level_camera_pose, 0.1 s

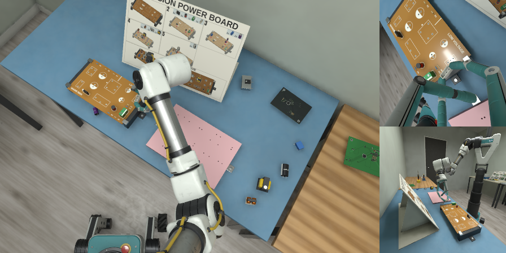R -159 892 430, -46 87 16, 85 49 -20, 50, tips 0 54 154, 18 11 200, -18 8 200. Base. Camera 983, 3 94 34, 100 -3 0
R460723357454587516585549480050t500500500i500500500m500500500 B500500500

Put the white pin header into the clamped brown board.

R458726362446576535568564465035i494499499m506499499
